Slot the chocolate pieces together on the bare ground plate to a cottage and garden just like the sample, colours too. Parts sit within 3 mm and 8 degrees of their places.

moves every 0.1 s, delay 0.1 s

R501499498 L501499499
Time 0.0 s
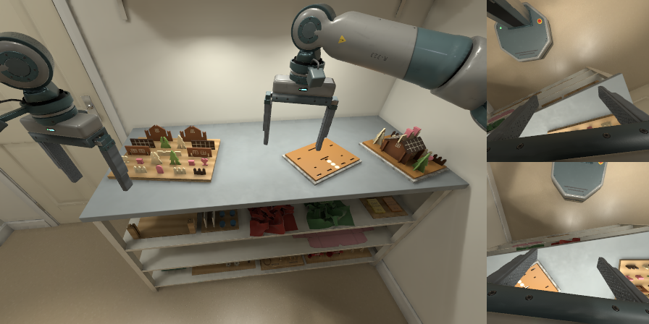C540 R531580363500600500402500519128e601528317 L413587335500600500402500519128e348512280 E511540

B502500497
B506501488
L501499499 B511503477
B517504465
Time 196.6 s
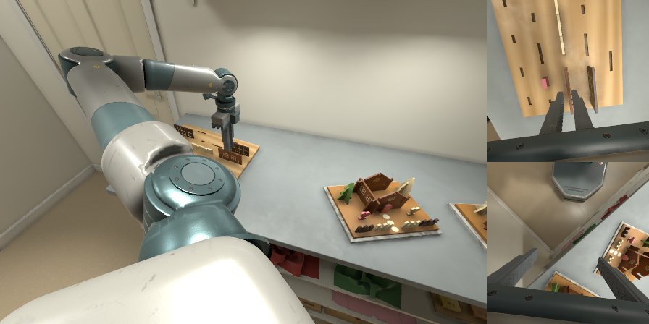C542 R628578274500600500464500593128e627527190 L483629410500600500544500590018e411541368 E569543

L502515500
L502523500
L501527500
L499524499
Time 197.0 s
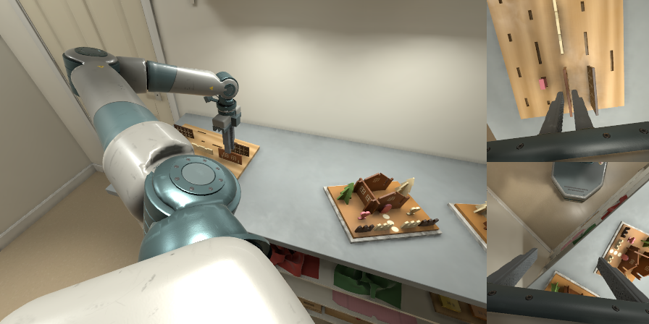C542 R628578274500600500464500593128e627527190 L484633410500600500544500590018e412541370 E569543

L499518499
L499510499
hold
hold
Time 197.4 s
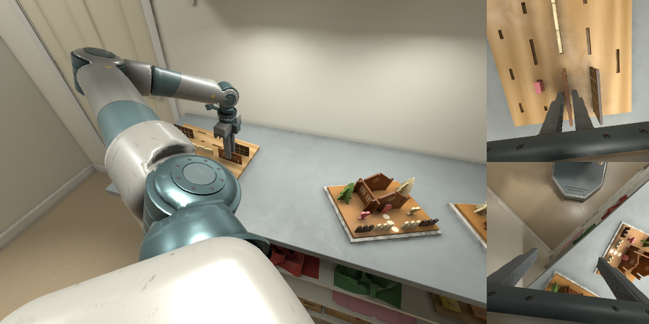C542 R628578274500600500464500593128e627527190 L484640410500600500544500590018e414542371 E569543

hold
L500499499501500500482
hold
hold
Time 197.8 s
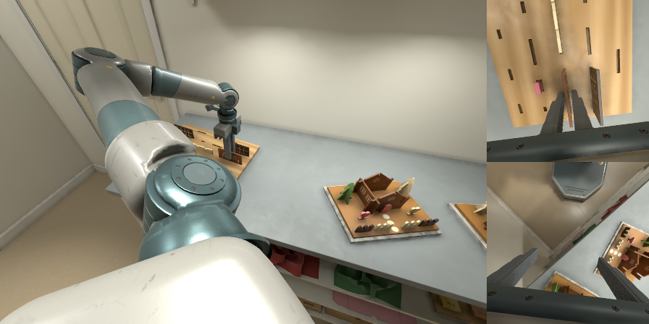C542 R628578274500600500464500593128e627527190 L484640410500600500544500590005e414542371 E569543

L499498498500500500500
hold
L499494499
L499488499
L502477498e497502498
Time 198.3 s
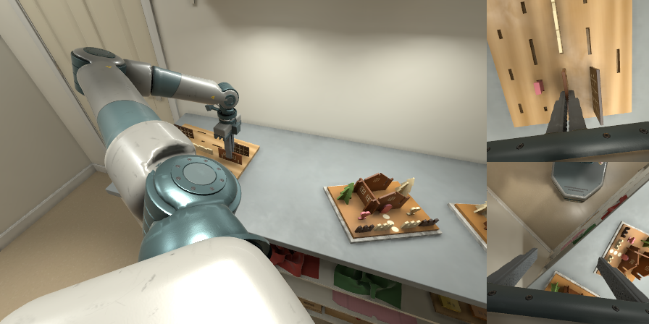C542 R628578274500600500464500593128e627527190 L484640410500600500544500590005e414542371 E569543

L506466496500501500500
L519461492500503500500
L535462486500505500500
L550468480500507500500
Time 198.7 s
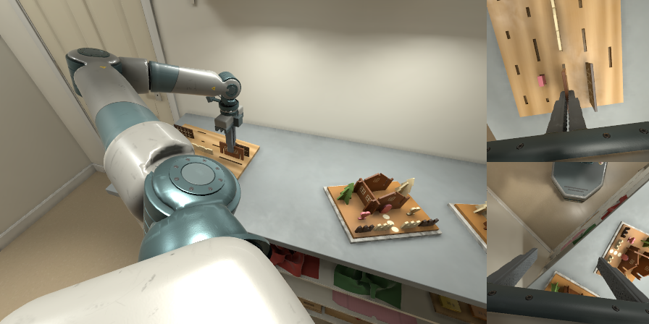C542 R628578274500600500464500593128e627527190 L487630409501600500546499589005e413542370 E569543

L559475477500509500500
L563481475500510500500
L564485475500511500500
L565487474500513500500
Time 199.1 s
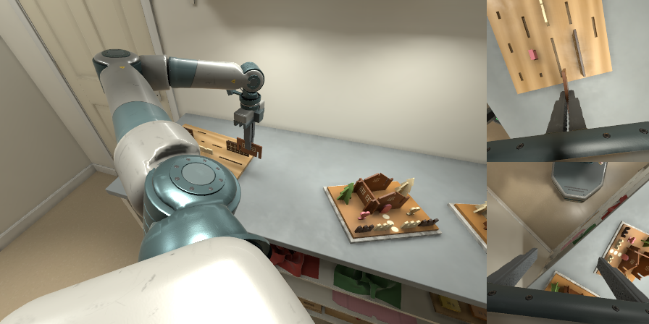C542 R628579274500600500464500593128e627527190 L506622402500600501554500584005e422544377 E569543

L565487474500514500500
L565487474500515499500
L565487475500515499500
L565487475500515499500
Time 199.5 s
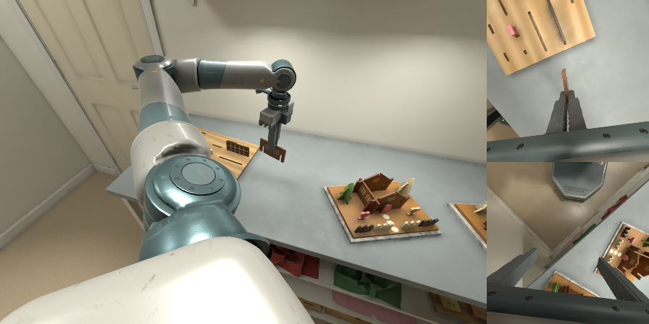C542 R628579274500600500464500593128e627527190 L527618394500600500567500574005e440550387 E569543

L565488475500516500500
L565488475500516500500e572514515
L565488474500517500500e572509511
L565487474500517499500e574507506
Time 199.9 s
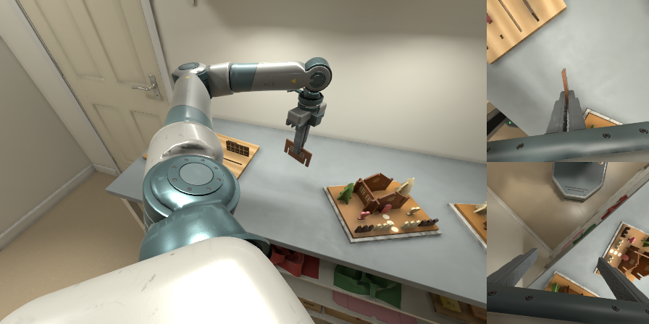C542 R628579274500600500464500593128e627527190 L549615387500600500579500561005e462556393 E569543

L565486474500516499500
L565486474500516499500
L564487474500516499500
L564488474500516500500
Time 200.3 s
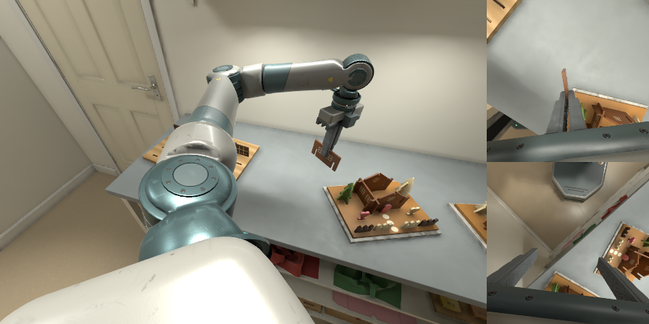C542 R628578274500600500464500593128e626527190 L570611379500600499589500545005e485558395 E569543

L565487475501515500500
L565487475501514499500
L565487474501514499500
L565488474500513499500e567492476
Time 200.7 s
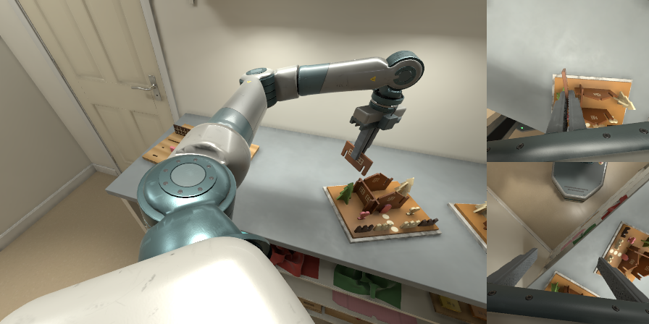C542 R628579274500600500464500593128e626527190 L592607371500600499596500529005e508559391 E569543

L564490474500512499500e564482474
L564495475501510499500e563483470
L563503475501509499500
L551516479501507499500
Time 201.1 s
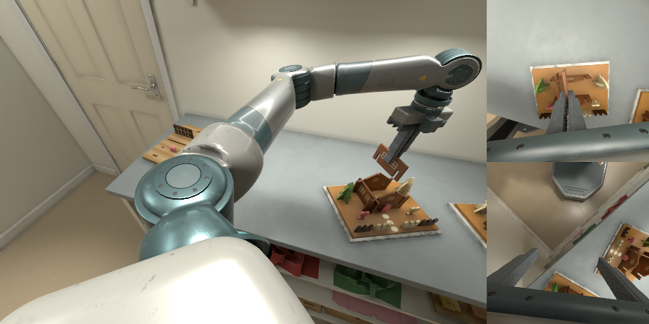C542 R627578274500600500464500593128e626527190 L613605363499600499599501516005e529555383 E569543

L533529486
L516533493
L504529498500501499500
L500518499
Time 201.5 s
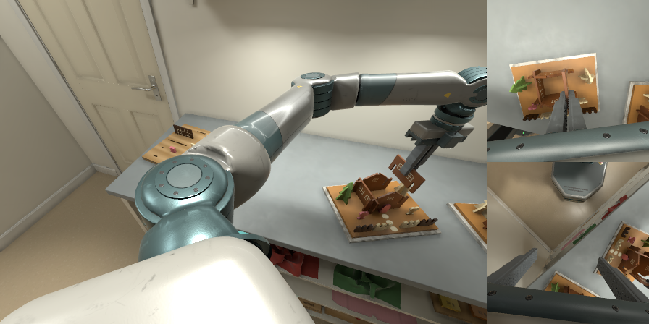C542 R627579274500600500464500593128e626527190 L624613359500600500599500511005e541557376 E569543

L499509499
hold
hold
hold
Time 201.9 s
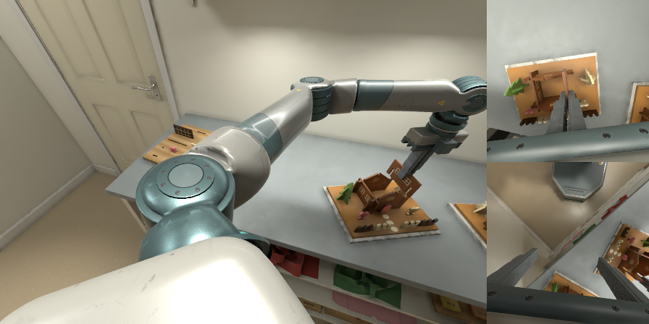C542 R627579274500600500464500593128e626527190 L624617359500600500599500511005e541559376 E569543

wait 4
L499499499
L499501498
L499503498
L499504498
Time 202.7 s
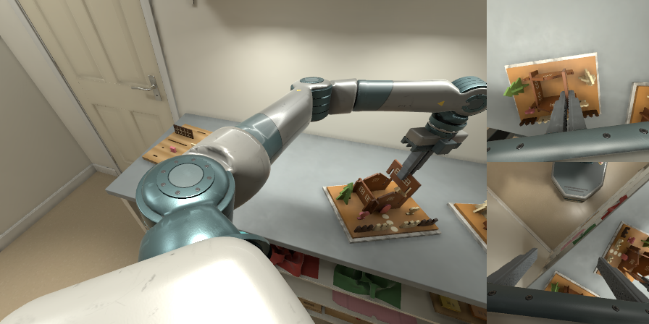C542 R627579274500600500464500593128e626527190 L624618359500600500599500511005e541559376 E569543

L499505499
L499506499
L499506499
L499506499
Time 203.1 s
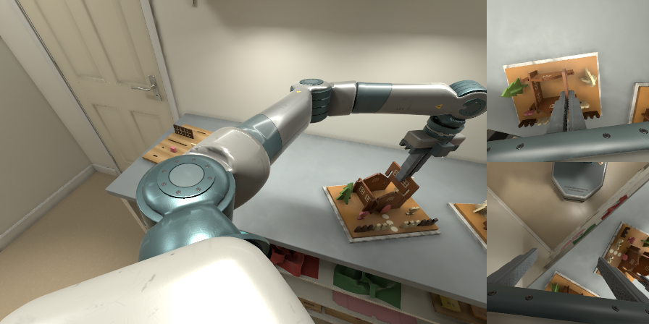C542 R627579274500600500464500593128e626527190 L624620359500600500599500511005e541560376 E569543

L500506499
L500506498
L499506498
L499506498
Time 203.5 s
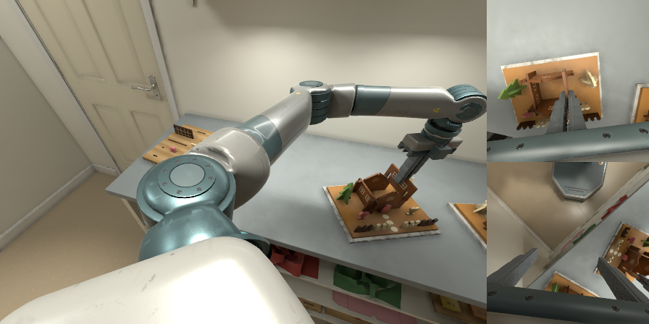C542 R627579274500600500464500593128e626527190 L624622359500600500599500511005e541562376 E569543

L499506499
L499506499
L499506499
L500506498
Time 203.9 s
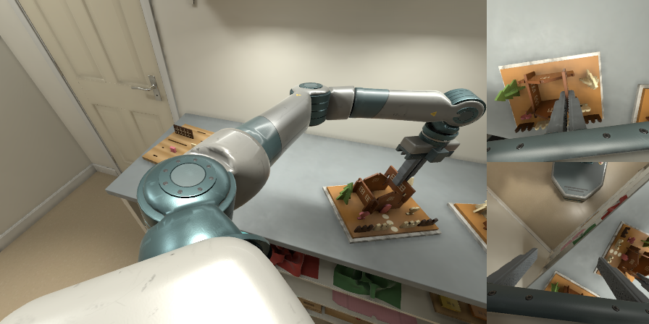C542 R627579274500600500464500593128e626527190 L624625359500600500599500511005e540563376 E569543

L500506498
L500506498
L499505499
L498504499
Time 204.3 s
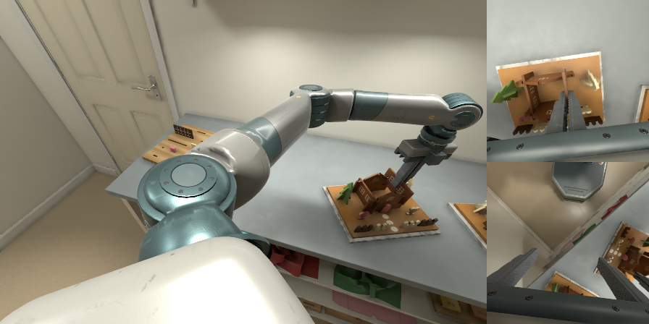C542 R627579274500600500464500593128e626527190 L624627359500600500599500511005e540564376 E569543

L497504499
L498505499
L499506499
L499506499
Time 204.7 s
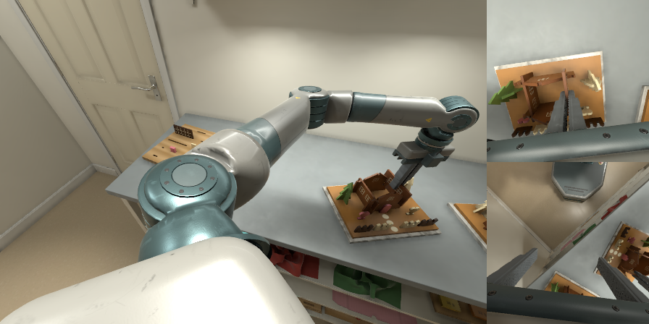C542 R627579274500600500464500593128e626527190 L624629359500600500599500511005e540565376 E569543

L500506498
L499498499
hold
L499498500
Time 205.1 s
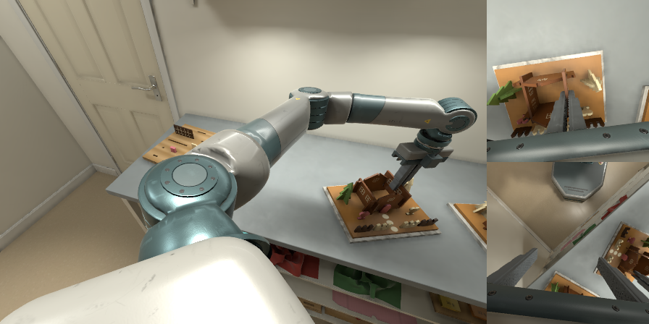C542 R628579274500600500464500593128e626527190 L624630359500600499599500511005e540566376 E569543

hold
hold
hold
L499498498
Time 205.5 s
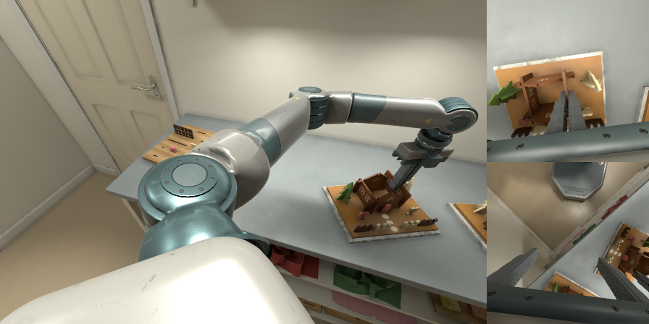C542 R627579274500600500464500593128e626527190 L624630359500600500599500511005e540566376 E569543

L500497498
L500495498
hold
L499495499
L498498499
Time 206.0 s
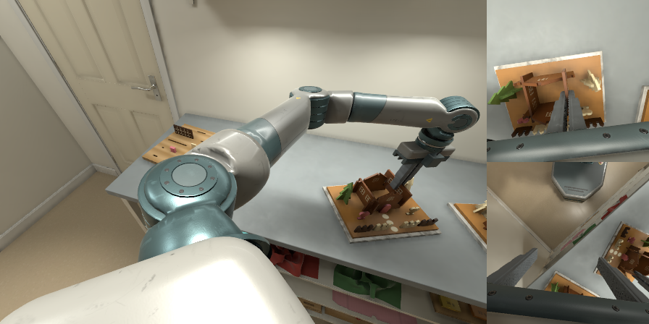C542 R627579274500600500464500593128e626527190 L624629359500600500599500511005e540565376 E569543

L498500499
L499503498
L500505498
L500506499
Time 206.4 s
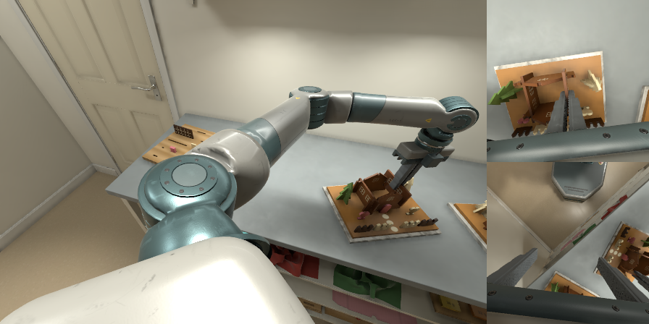C542 R627579274500600500464500593128e626527190 L624629359500600500599500511005e540565376 E569543

L500506499
L500506499
L499506498
L499506498
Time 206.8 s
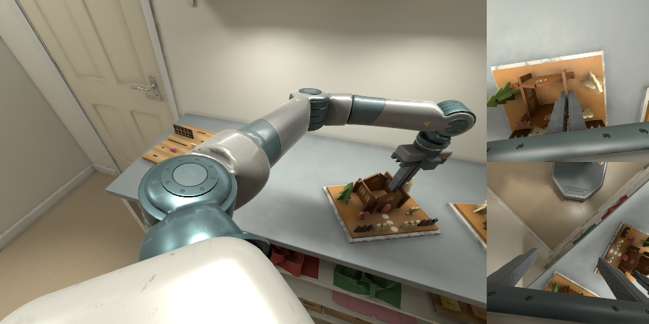C542 R627579274500600500464500593128e626527190 L624632359500600500599500511005e540566376 E569543

L499506498
L499506499
L499506499
L499506499
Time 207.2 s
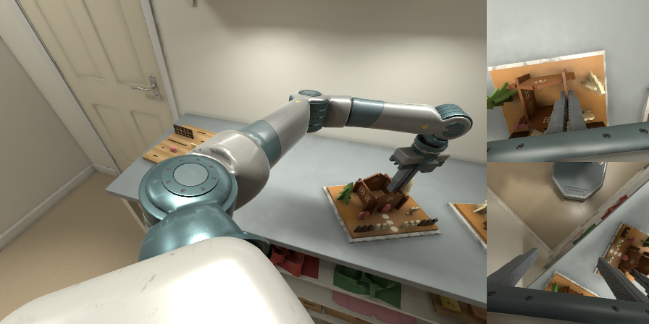C542 R627579274500600500464500593128e626527190 L624634359500600500599500511005e540568375 E569543

L499506499
L499506499
hold
hold
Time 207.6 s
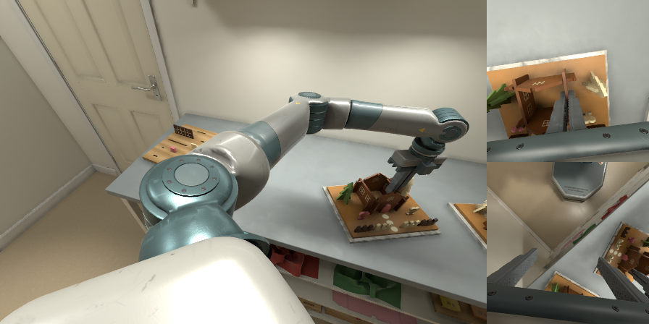C542 R627579274500600500464500593128e626527190 L624637359500600500599500511005e540569375 E569543

L500499498
hold
hold
L499499499500500500513
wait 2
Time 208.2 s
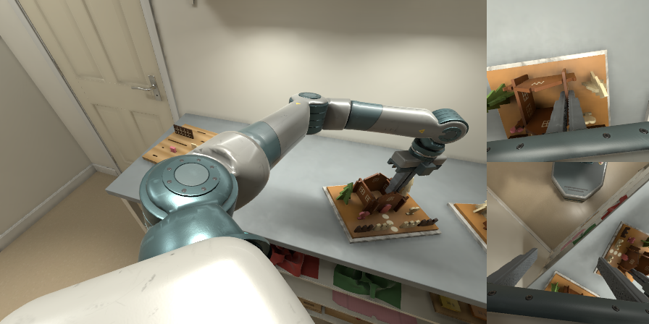C542 R627579274500600500464500593128e626527190 L624637359500600500599500511009e540569375 E569543

hold
L499493499
L500483499
L499469499
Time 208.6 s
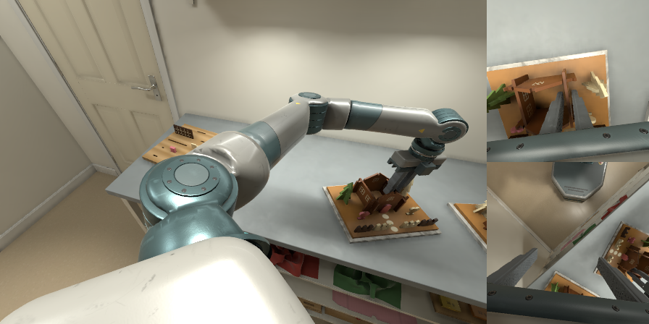C542 R627579274500600500464500593128e626527190 L624637359500600500599500511018e540569375 E569543

L496455500
L485448503500499500500
L471448509500497500500
L455458516500495500500
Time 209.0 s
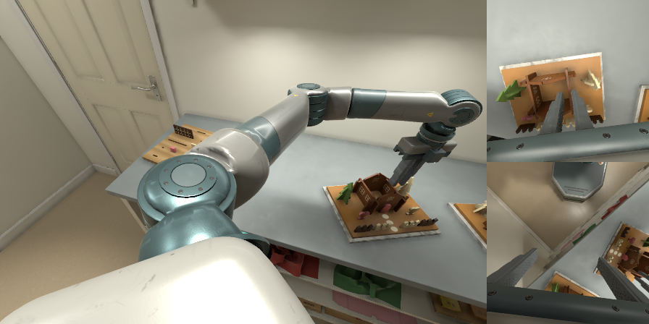C542 R627579274500600500464500593128e626527190 L622623360500600500599500511018e539564377 E569543

L443471521500494500500
L436484524500492500500
L433494524500491500500
L432501525499490501500
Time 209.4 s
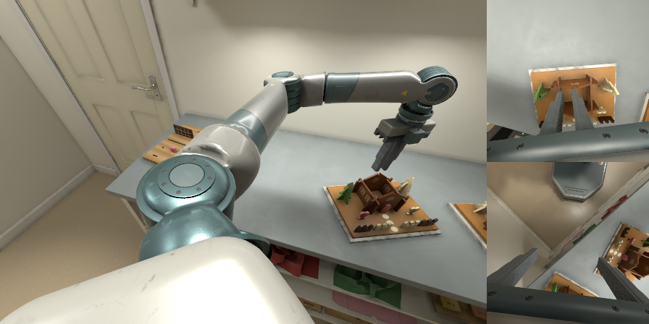C542 R627578274500600500464500593128e626527190 L604614367501600500598499519018e524559385 E569543

L431504524499490501500
L431505524499489501500
L431506524500489501500
L432506524500488501500
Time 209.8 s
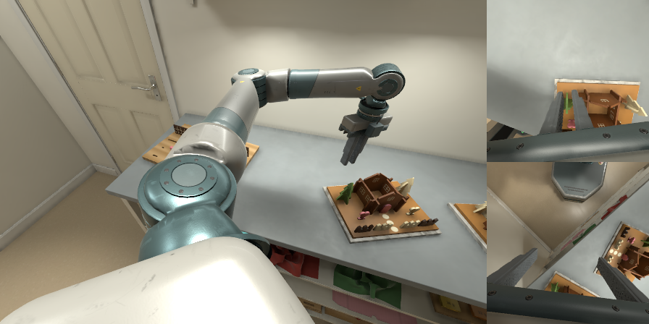C542 R628579274500600500464500593128e626527190 L582615375501600500595499530018e502560393 E569543

L432507524500488501500
L432506525500487501500
L432506525500487501500
L432505525500486500500
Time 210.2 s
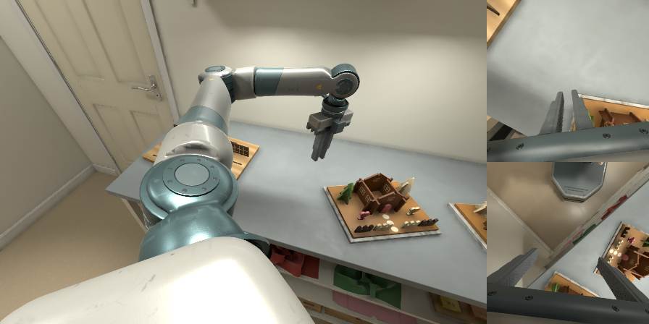C542 R628579274500600500464500593128e626527190 L560618384501600500590499543018e479559395 E569543

L432506524500486500500
L432506524500486500500
L432506524500487501500
L432505524500487501500
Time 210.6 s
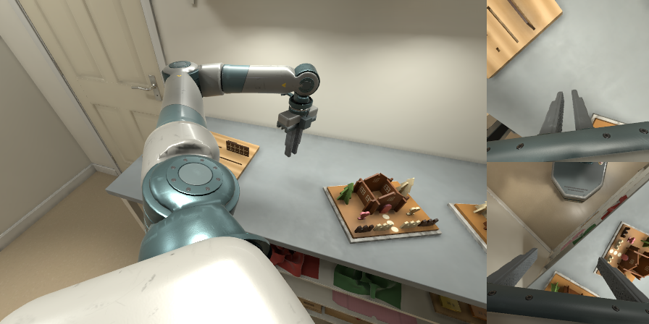C542 R628579274500600500464500593128e627527190 L538620392501600500582499557018e455555392 E569543

L432506524500486501500e442487479
L433506524500486500500
L432506525500486500500
L432506525500487500500
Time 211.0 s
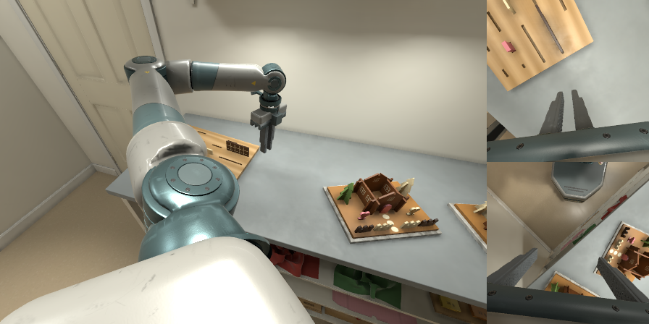C542 R628579274500600500464500593128e627527190 L517623401501600500572500569018e435550385 E569543

L432506525500487500500
L432505525500488501500
L432505524500488501500e464490473
L432506525501489501500e466494473
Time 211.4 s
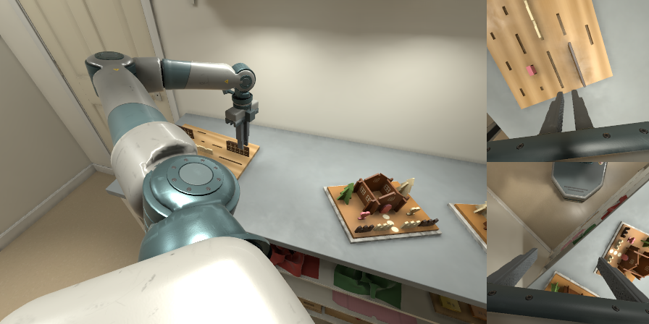C542 R628579274500600500464500593128e627527190 L495625409501600499562500579018e419545375 E569543

L432506525501490500500
L432506525501490500500
L432507524500491500500
L436508523500492500500
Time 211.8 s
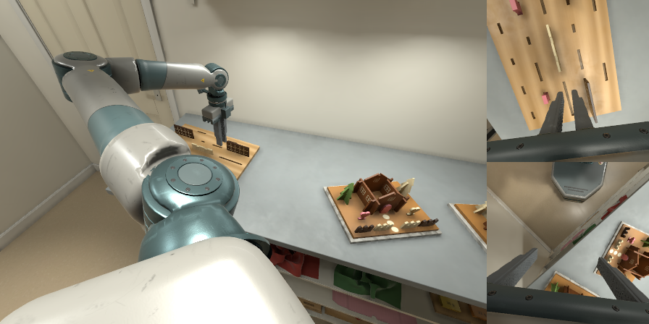C542 R628579274500600500464500593128e627527190 L473627418501600500552500585018e408543366 E569543

L441511521501493501500e486501486
L453513517501495501500
L466516511
L480514506501498500500
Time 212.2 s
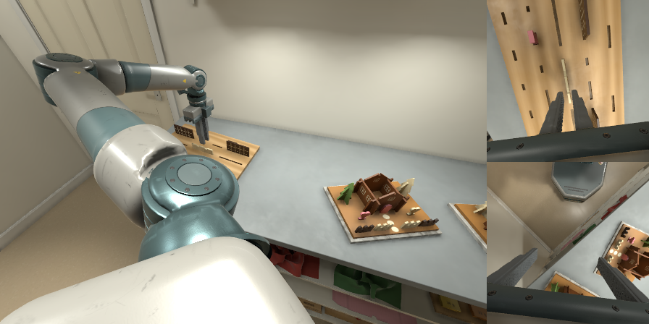C542 R628579274500600500464500593128e627527190 L454631425501600500546500589018e403542361 E569543

hold
L495503500
hold
hold
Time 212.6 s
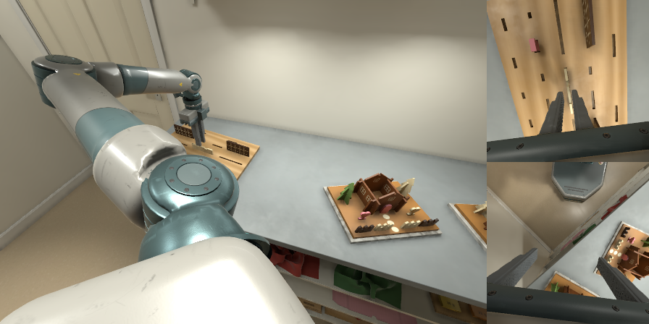C542 R628578274500600500464500593128e627527190 L451635426501600500544500590018e402543360 E569543

hold
L501505500
L502512500
L502520500
L501524500
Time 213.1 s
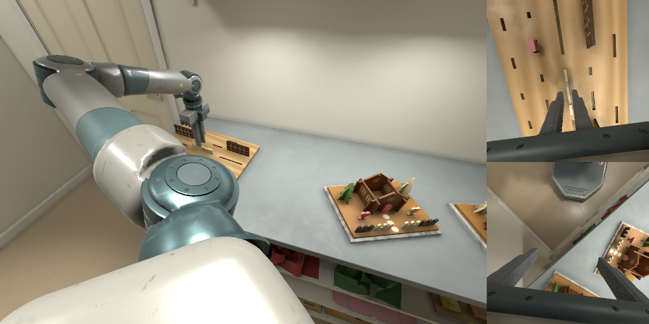C542 R628578274500600500464500593128e627527190 L451636426501600500544499590018e403543360 E569543

L500522500e505508506
L499516499500500500500e504507505
L499509498e503506504
hold
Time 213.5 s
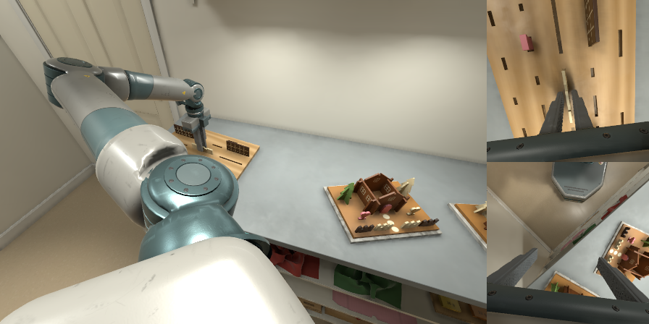C542 R628578274500600500464500593128e627527190 L451644427500600500544500590018e404545362 E569543

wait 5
L500498499
hold
hold
L500498499500500500482
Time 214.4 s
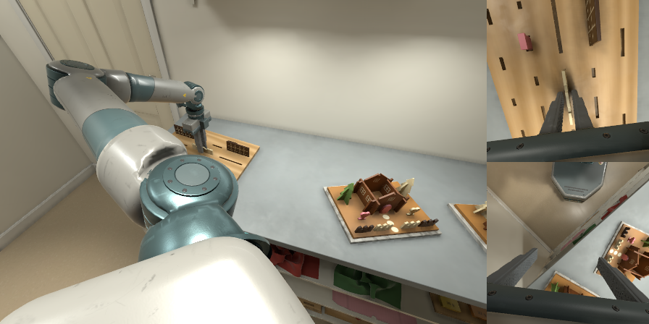C542 R628579274500600500464500593128e627527190 L451645427500600500544500590018e404546362 E569543

hold
hold
hold
L499495498
L499488498
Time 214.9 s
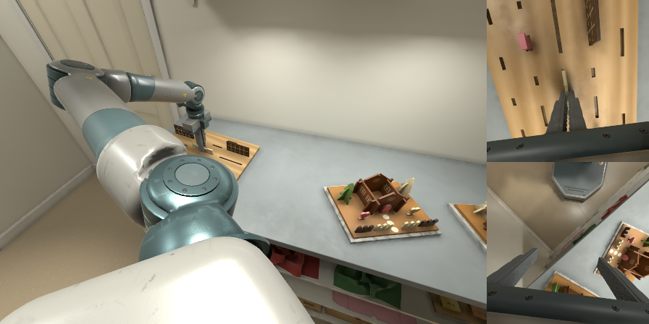C542 R628579274500600500464500593128e627527190 L452645427500600500544500590005e404546363 E569543

L503479497
L510470494500501500500
L523467489500503500500
L540470481500505500500e507495506
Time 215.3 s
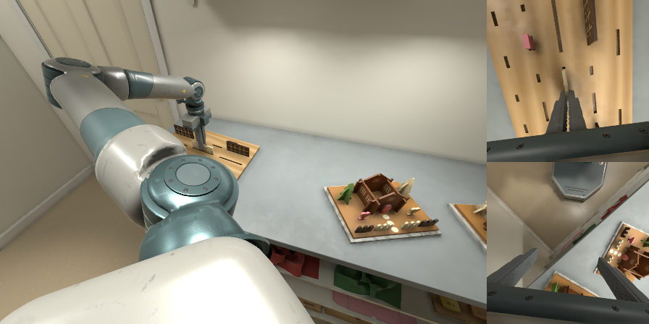C542 R628579274500600500464500593128e627527190 L453640426500600500545500589005e404544362 E569543

L554477475500507500500e512500512
L562483472500508500500e517503517
L565486471500509500500e523504522
L566487471500510500500e527506525
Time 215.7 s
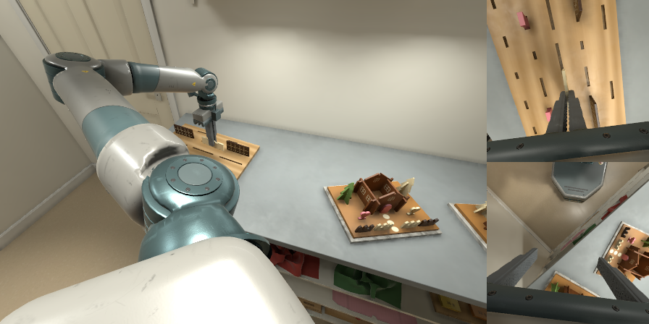C542 R628578274500600500464500593128e627527190 L468631420500600501551500586005e406542364 E569543

L565488470500511500500
L565488470499512499500
L565488470499512499500
L566488470499513499500
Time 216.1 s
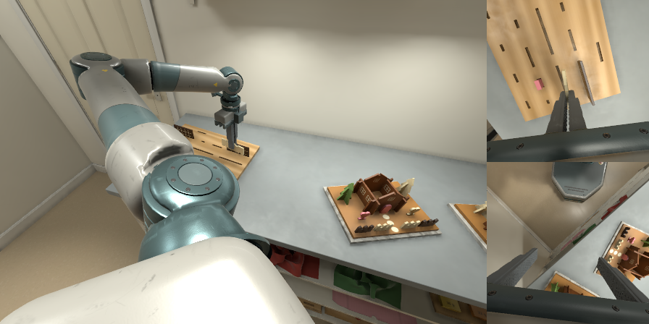C542 R628579274500600500464500593128e627527190 L489628410500600501561500580005e415544372 E569543

L566488470500513500500
L566488470500514500500
L565488470500514500500
L565488470500515499500
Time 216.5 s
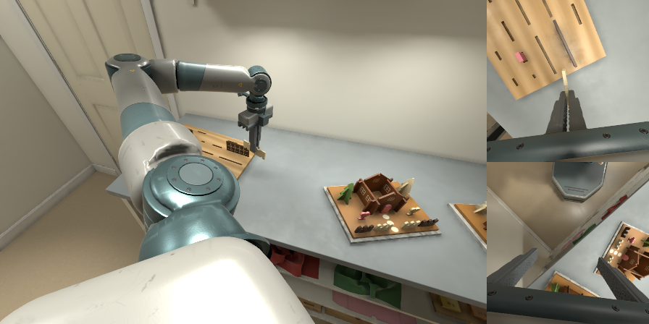C542 R628579274500600500464500593128e627527190 L511624401500600500572500570005e429548382 E569543

L566488470500515499500
L566488470500515499500
L566488470500514500500
L566488470500514500500
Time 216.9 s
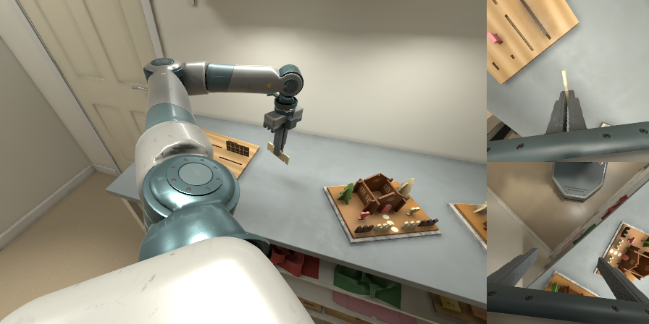C542 R628579274500600500464500593128e627527190 L533621392500600500582500557005e448553390 E569543

L566488470500514500500e573511513
L565488470500514499500e574507508
L565488470500514499500
L565488470500514499500
